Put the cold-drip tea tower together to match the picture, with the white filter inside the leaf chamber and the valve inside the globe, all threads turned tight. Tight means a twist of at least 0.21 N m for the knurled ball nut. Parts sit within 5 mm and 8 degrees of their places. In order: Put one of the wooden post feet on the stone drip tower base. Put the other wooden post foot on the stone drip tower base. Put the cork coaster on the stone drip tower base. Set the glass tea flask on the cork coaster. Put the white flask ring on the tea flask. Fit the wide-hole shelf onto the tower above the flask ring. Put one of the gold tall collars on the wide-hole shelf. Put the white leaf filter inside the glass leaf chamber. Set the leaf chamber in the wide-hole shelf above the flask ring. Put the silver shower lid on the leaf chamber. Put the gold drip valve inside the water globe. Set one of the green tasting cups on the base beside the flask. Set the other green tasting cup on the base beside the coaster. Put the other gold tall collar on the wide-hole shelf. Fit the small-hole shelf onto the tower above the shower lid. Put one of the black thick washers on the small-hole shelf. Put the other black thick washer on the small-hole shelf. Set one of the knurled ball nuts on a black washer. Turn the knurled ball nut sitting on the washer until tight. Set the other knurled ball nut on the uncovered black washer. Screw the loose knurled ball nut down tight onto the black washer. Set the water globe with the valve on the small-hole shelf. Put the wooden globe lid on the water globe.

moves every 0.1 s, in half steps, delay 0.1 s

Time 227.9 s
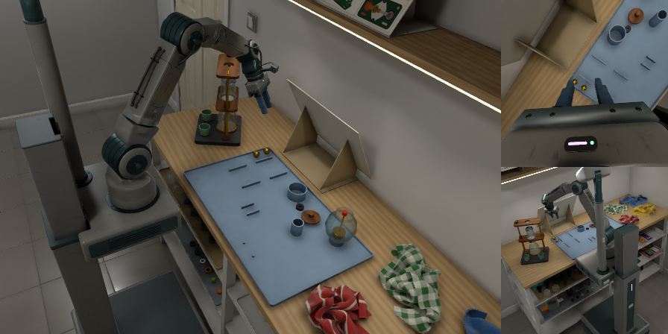C539 R530702575539591484462500408040e460610521

R551568395500536500500
R551568395500536500500
R551568395500538500500
R552568393500538500500
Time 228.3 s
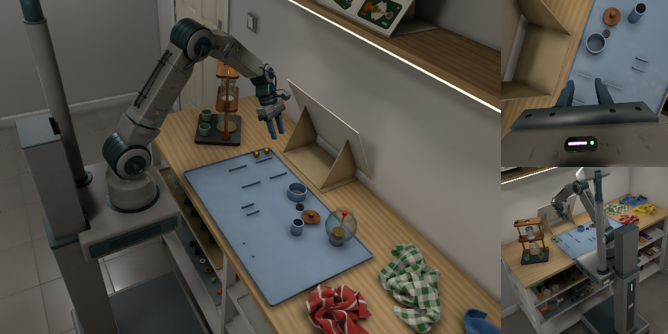C539 R541716553533591474439500421040e467613518

R551568395500538500500
R551566395500538500500
R552566396498538499500
R551566395498536499500
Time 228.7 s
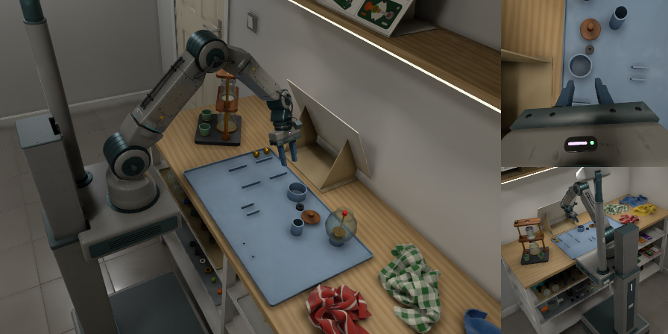C539 R552730531524591466419500441040e478619517

R548564401500534500500
R544558410500532500500
R531542433500524500500
R519526459501514498500
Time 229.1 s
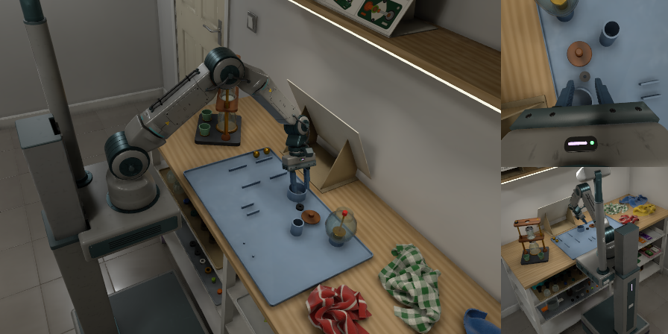C539 R562743512515591461407499462040e490629513

R509510482501506498500
hold
hold
hold
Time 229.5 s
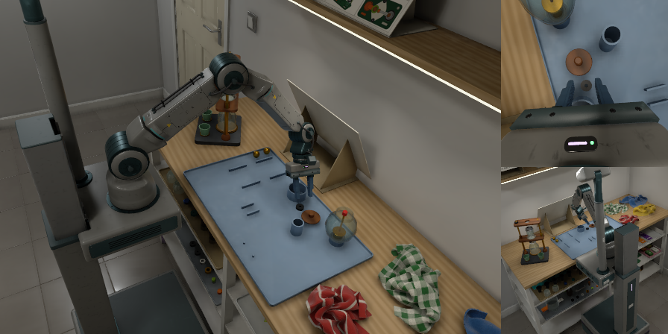C539 R564745508514591461406500466040e493632512

hold
hold
R500516500
R497534500
R496552502
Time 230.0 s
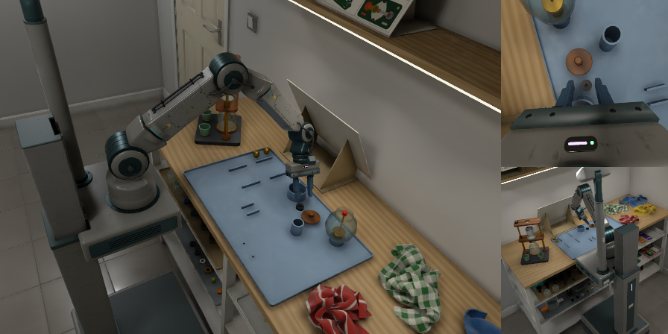C539 R564746508514591461406500466040e494633512

R496558502
R499550502
R500534500
R500516500
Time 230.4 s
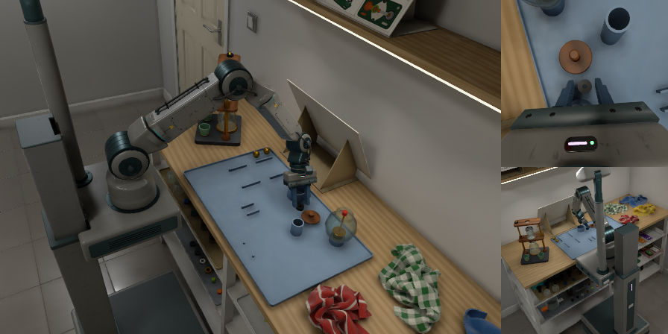C539 R563757509514591461406500466040e497639514

hold
hold
R500500500500500500494
hold
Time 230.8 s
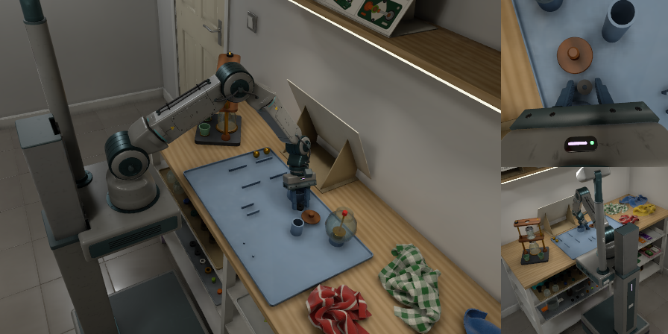C539 R563759509514591461406500466040e498640515

R500500500500500500494
hold
R500500500500500500494
hold
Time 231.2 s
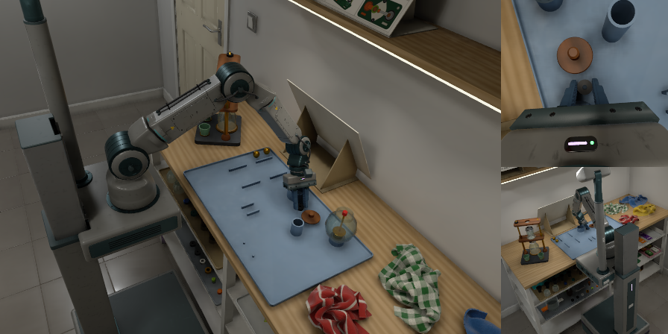C539 R563759508514591461406500466029e498641515

R500498500
R500484500
R499464502500500500494
R496432505
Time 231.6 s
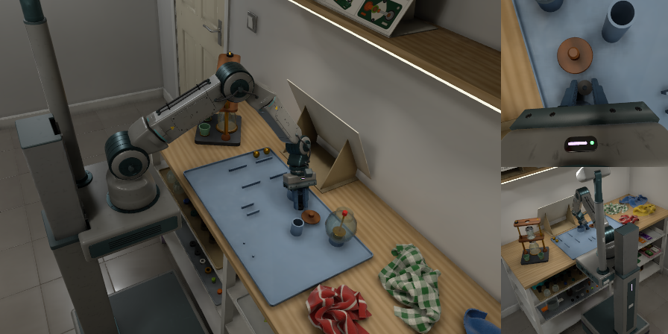C539 R563758509514591461406500466027e497640514

R490408513500498500500
R476396532500492500500
R459396549499488502500
R448400564499484502500
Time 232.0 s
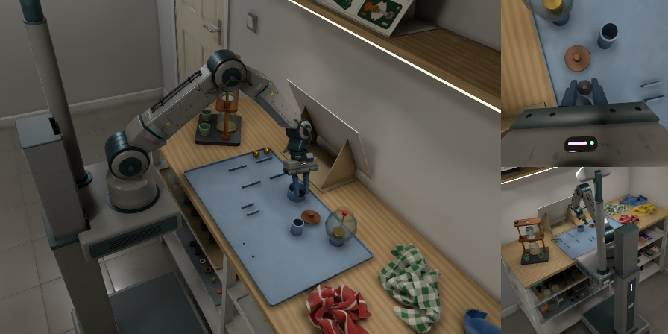C539 R561741512515591461407500464027e490629512

R445406571500482500500
R441414576500482500500
R437422582500480500500
R434428586499480502500
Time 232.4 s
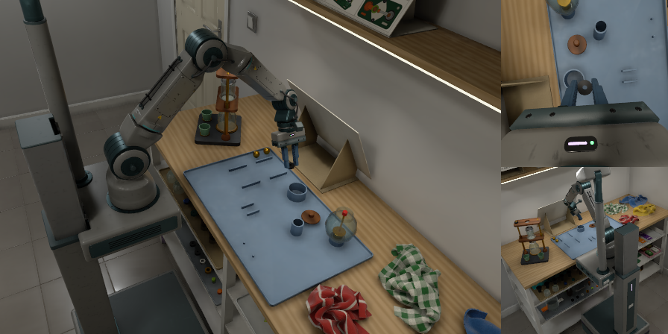C539 R550721526520591463412500452027e476616513

R433430587499480502500
R432432589500478500500
R430434590500478500500
R432436589500478500500
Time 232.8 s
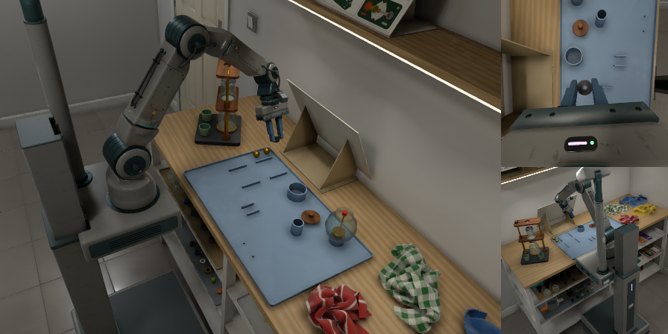C539 R536706544525591466420500440027e463608514

R433436590500478500500
R432434589500478500500
R430434590499478502500
R432434589499478502500
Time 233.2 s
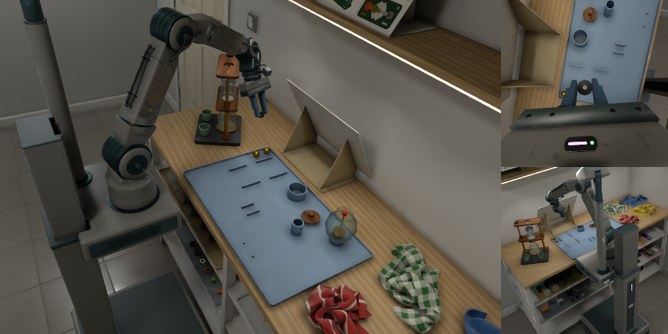C539 R521693562531591471431500428027e454605515

R432436589500478500500
R430438590502478501500
R429438592502478501500
R430446595500478500500
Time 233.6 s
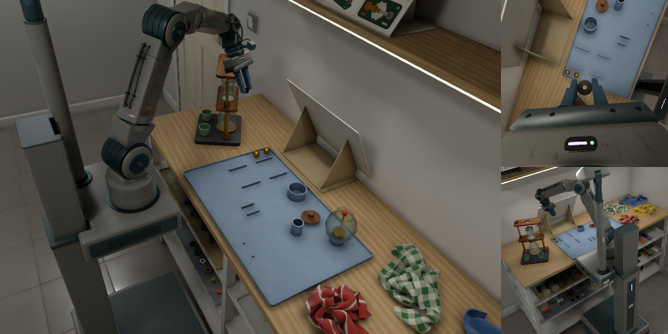C539 R506679581535591476443500418027e449604518

R428454594500478500500
R429468592500476500500
R434480586500478500500
R452492566500484500500
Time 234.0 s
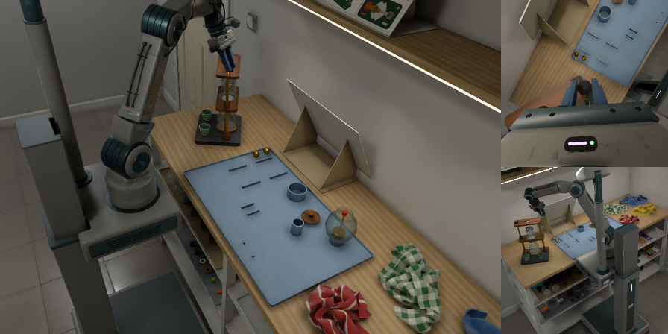C539 R491669600538591482458499409027e446607526

R467500546500490500500
R480504525500494500500
R486504515501496498500
R494502508
